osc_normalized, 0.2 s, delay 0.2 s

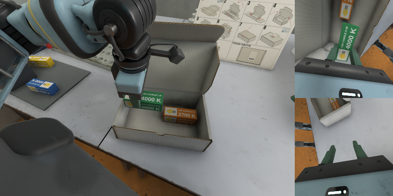R 560 -145 914, -9 49 -86, 98 18 0, 55. L 420 198 874, 13 6 -99, -90 -41 -14, 36. Base. Head 33 48. Camera 228 43 1143, 56 37 -74, 55 -84 0

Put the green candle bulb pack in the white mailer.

[0.000, 0.000, 0.000, 0.000, 0.000, 0.000, -0.01, 0.066, 0.033, -0.194, 0.000, 0.000, 0.000, 0.51, 0.000, 0.000, 0.000, 0.000, 0.000]
